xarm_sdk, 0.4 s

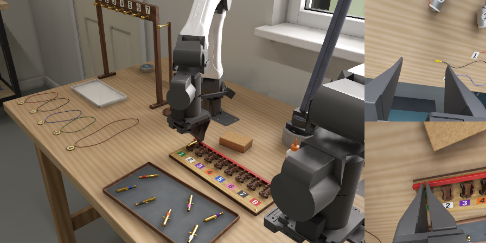R 233 -167 35, 1 0 -100, 0 100 0, 6. L 396 295 118, 0 2 -100, 0 100 2, 75. Camera 815 441 550, -56 -67 -49, -76 65 -1
right.set_servo_cartesian([233.5, -166.6, 34.6, 180.0, 0.7, 179.9])
right.set_gripper_position(63)
left.set_servo_cartesian([396.3, 295.3, 118.4, 179.0, 0.0, 179.8])
left.set_gripper_position(850)

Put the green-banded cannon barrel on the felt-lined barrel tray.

right.set_servo_cartesian([233.3, -166.9, 40.4, 180.2, 0.3, 180.2])
right.set_gripper_position(0)
